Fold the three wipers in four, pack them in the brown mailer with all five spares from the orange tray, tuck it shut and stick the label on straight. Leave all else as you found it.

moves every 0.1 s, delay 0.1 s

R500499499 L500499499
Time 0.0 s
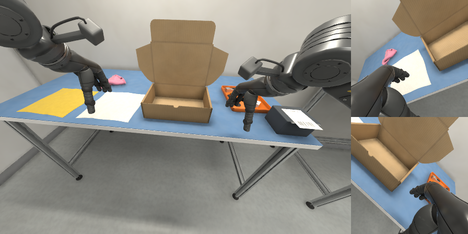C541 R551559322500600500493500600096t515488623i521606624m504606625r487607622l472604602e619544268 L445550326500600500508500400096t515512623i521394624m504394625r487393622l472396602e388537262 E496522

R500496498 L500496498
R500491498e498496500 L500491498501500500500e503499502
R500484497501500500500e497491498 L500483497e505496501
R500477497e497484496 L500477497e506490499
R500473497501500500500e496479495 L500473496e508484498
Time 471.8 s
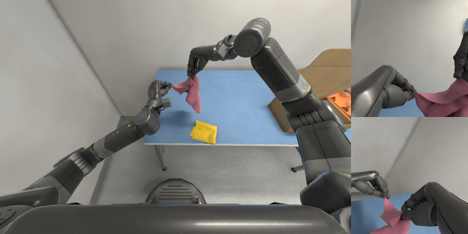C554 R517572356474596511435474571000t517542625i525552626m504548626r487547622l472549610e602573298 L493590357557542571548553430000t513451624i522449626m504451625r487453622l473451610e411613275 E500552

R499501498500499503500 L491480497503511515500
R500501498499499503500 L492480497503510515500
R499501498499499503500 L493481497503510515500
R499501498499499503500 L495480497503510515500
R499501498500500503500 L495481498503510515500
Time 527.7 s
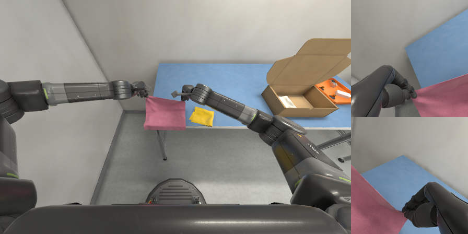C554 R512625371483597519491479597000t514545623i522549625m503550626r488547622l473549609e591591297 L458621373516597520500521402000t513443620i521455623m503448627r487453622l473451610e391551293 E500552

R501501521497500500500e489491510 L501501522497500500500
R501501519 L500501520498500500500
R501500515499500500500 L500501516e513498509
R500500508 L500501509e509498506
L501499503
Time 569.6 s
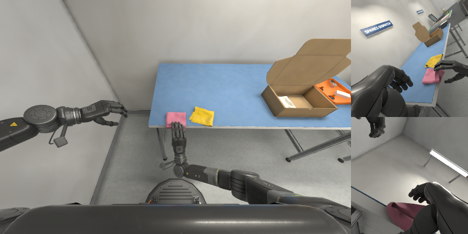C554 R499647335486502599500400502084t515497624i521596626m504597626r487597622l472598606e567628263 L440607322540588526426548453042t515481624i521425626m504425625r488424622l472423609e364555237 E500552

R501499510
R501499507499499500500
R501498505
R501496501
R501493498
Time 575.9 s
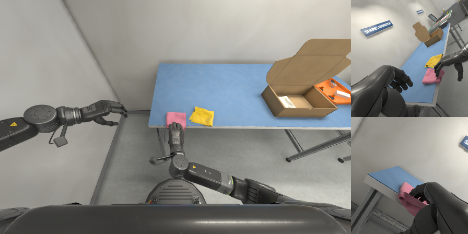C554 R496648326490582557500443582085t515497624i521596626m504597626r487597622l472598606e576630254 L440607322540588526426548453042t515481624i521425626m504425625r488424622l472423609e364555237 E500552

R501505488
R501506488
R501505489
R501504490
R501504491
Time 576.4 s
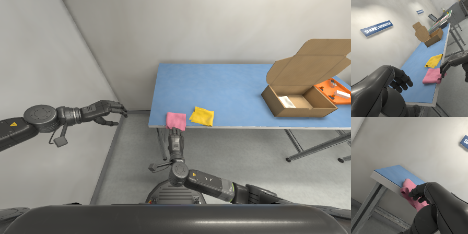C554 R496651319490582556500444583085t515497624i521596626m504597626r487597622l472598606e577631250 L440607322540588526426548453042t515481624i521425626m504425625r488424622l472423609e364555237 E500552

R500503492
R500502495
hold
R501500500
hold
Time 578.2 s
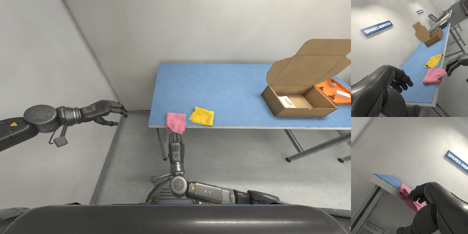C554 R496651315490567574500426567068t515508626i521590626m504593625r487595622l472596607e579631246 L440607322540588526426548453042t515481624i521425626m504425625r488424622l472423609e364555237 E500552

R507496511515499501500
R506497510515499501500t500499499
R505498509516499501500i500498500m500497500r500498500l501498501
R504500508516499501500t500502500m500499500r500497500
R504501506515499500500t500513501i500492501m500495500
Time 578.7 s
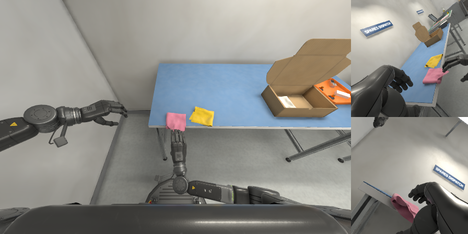C554 R498649320487545588500411546079t515500624i521594625m504594625r487595622l472595607e580630250 L440607322540588526426548453042t515481624i521425626m504425625r488424622l472423609e364555237 E500552

R503502504514499500500t500505501i500498501m500499500
R503502503514499500500t500511500i500495500m500497500
R503502503514500500500t500494499i500503499m500501500
R503502504513500500500
R503503503512500500500
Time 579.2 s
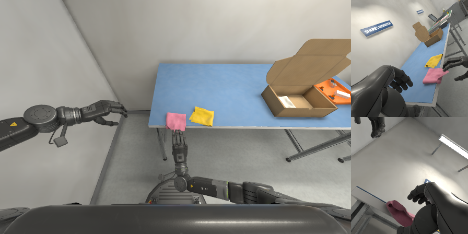C554 R499649322485521597500402522065t515509625i521588626m504590625r487592622l473594608e576630253 L440607322540588526426548453042t515481624i521425626m504425625r488424622l472423609e364555237 E500552

R502502502511500500500
R502502501509500500500
R501501502508500500500
R502501501
hold
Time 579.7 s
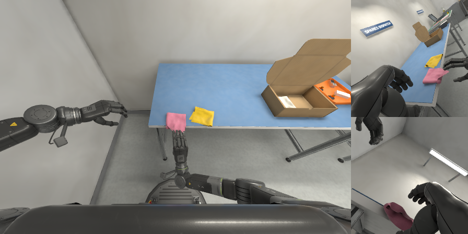C554 R500650323485503599500400503074t515502624i521592625m504591625r487592622l473594608e570630256 L440607322540588526426548453042t515481624i521425626m504425625r488424622l472423609e364555237 E500552

R501500500
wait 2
R501500503
R502499506
R503499508
R504499509
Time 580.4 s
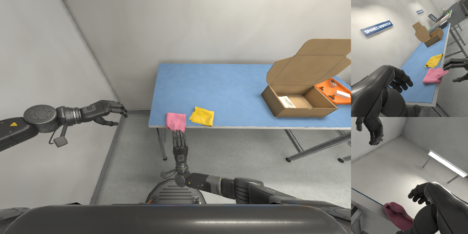C554 R500650324485502599500400502074t515502624i521592625m504591625r487592622l473594608e570630257 L440607322540588526426548453042t515481624i521425626m504425625r488424622l472423609e364555237 E500552

R504499510
R504498512
R504498512
R503498512
R503499513
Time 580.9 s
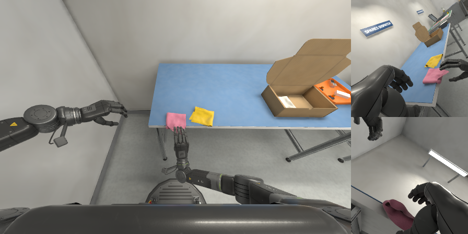C554 R502649329485502599500400502074t515502624i521592625m504591625r487592622l473594608e570629259 L440607322540588526426548453042t515481624i521425626m504425625r488424622l472423609e364555237 E500552

R502499514
R502499516
R502499517
R502499516
R502498513
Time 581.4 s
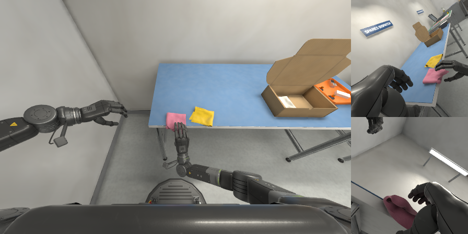C554 R503649336485502599500400502074t515502624i521592625m504591625r487592622l473594608e569628263 L440607322540588526426548453042t515481624i521425626m504425625r488424622l472423609e364555237 E500552

R501495508
R501493504
R501493500
R501493497
R501496493
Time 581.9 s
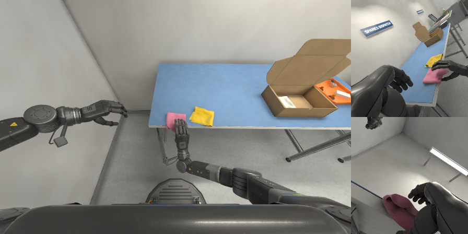C554 R503647340485502599500400502074t515502624i521592625m504591625r487592622l473594608e569628264 L440607322540588526426548453042t515481624i521425626m504425625r488424622l472423609e364555237 E500552

R501497491
R501497491
R501496494
R501497497
hold
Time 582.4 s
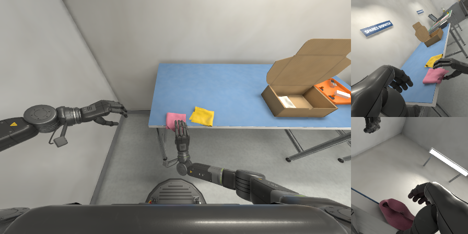C554 R503645336485502599500400502074t515502624i521592625m504591625r487592622l473594608e572628263 L440607322540588526426548453042t515481624i521425626m504425625r488424622l472423609e364555237 E500552

hold
hold
R500498501501500501500
R500497502
R501496502
R502495502
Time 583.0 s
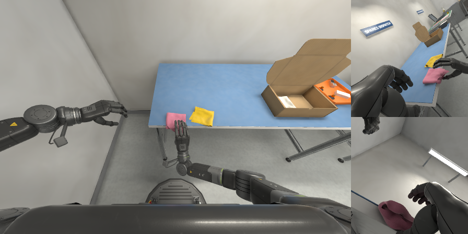C554 R503644336485501599501400501074t515502624i521592625m504591625r487592622l473594608e572628263 L440607322540588526426548453042t515481624i521425626m504425625r488424622l472423609e364555237 E500552

R501494501
R501494500
R500495498
R501495497e504498502
R501495496
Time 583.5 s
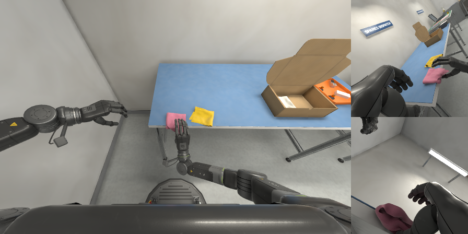C554 R503642336485501599501400502075t515502624i521592625m504591625r487592622l473594608e573627263 L440607322540588526426548453042t515481624i521425626m504425625r488424622l472423609e364555237 E500552

R501495497
R501497497
R500497498
R501498499
hold
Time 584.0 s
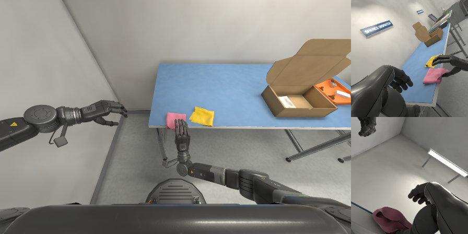C554 R503640335485501599501400501075t515502624i521592625m504591625r487592622l473594608e575627263 L440607322540588526426548453042t515481624i521425626m504425625r488424622l472423609e364555237 E500552

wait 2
R501501500
R501503499
R500505499499500499500
R500505500
R501506501
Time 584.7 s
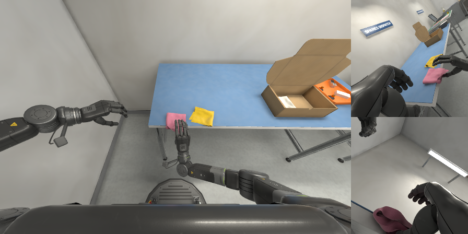C554 R503641334485502599500400502075t515502624i521592625m504591625r487592622l473594608e575627263 L440607322540588526426548453042t515481624i521425626m504425625r488424622l472423609e364555237 E500552

R501507501
R501507501
R501506502
R501503505
R501501507
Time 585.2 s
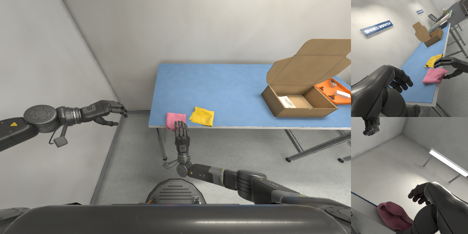C554 R503644335485502599500400502075t515502624i521592625m504591625r487592622l473594608e573628263 L440607322540588526426548453042t515481624i521425626m504425625r488424622l472423609e364555237 E500552

R501498506
R501498503
R501496501
R501495500
hold
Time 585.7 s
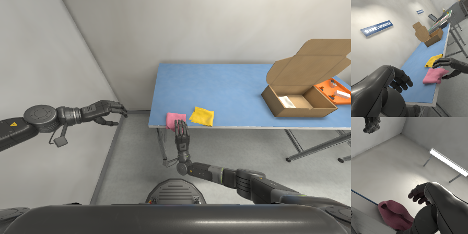C554 R503644337485502599500400502075t515502624i521592625m504591625r487592622l473594608e572627264 L440607322540588526426548453042t515481624i521425626m504425625r488424622l472423609e364555237 E500552

hold
hold
R501498499
R501497497
R501496495
R500496495
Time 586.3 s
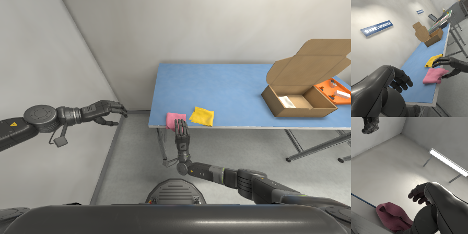C554 R503643336485502599500400502075t515502624i521592625m504591625r487592622l473594608e573627263 L440607322540588526426548453042t515481624i521425626m504425625r488424622l472423609e364555237 E500552

R500497495
R501497496
hold
hold
hold
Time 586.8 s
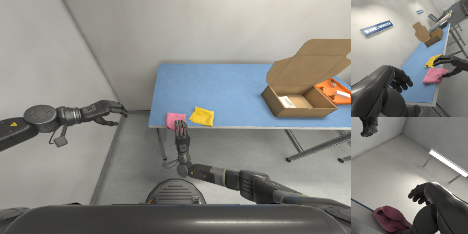C554 R503641334485502599500400502075t515502624i521592625m504591625r487592622l473594608e575627262 L440607322540588526426548453042t515481624i521425626m504425625r488424622l472423609e364555237 E500552

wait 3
R501498501501500501500
R501496501
R500495502
R501495503
R501496504
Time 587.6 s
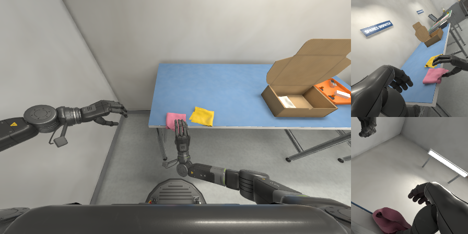C554 R503640334485501599500400501075t515502624i521592625m504591625r487592622l473594608e575627263 L440607322540588526426548453042t515481624i521425626m504425625r488424622l472423609e364555237 E500552

R501497505
hold
hold
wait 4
R501500502
R501500503
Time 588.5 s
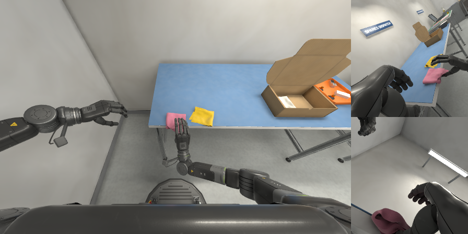C554 R503639336485501599500400501075t515502624i521592625m504591625r487592622l473594608e575627264 L440607322540588526426548453042t515481624i521425626m504425625r488424622l472423609e364555237 E500552

R501499503
R501499503
R501499503
R501500503
R501500500
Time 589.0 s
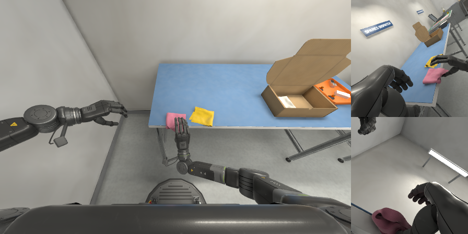C554 R503639337485501599501400502075t515502624i521592625m504591625r487592622l473594608e575627264 L440607322540588526426548453042t515481624i521425626m504425625r488424622l472423609e364555237 E500552

hold
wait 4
R501499501
hold
R501501502
R501503502
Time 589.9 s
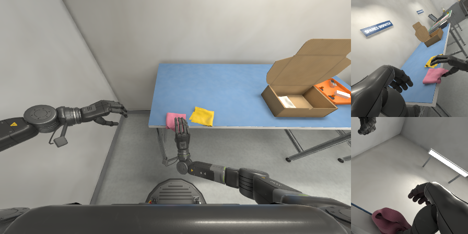C554 R503639337485501599500400501075t515501624i521592625m504591625r487592622l473594608e575627264 L440607322540588526426548453042t515481624i521425626m504425625r488424622l472423609e364555237 E500552

R501503501
R501504502
R501504502
R501504502
R501504502t500496500
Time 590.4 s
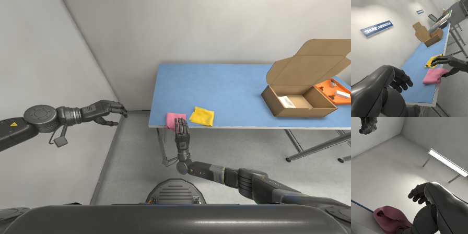C554 R503640337485501599500400502072t515505624i521592625m504591625r487592622l473594608e574627264 L440607322540588526426548453042t515481624i521425626m504425625r488424622l472423609e364555237 E500552

R501505502t500495500
Rt500494500
Rt500494500
Rt500493499
Rt500493499
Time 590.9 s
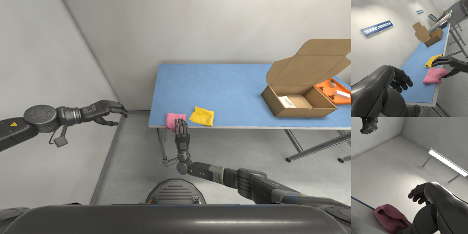C554 R503642337485501599501400501072t515505625i521592625m504591625r487592622l473594608e573627264 L440607322540588526426548453042t515481624i521425626m504425625r488424622l472423609e364555237 E500552

Rt500493499
Rt500495499
Rt500497500
hold
Rt499500500
Rt499502500
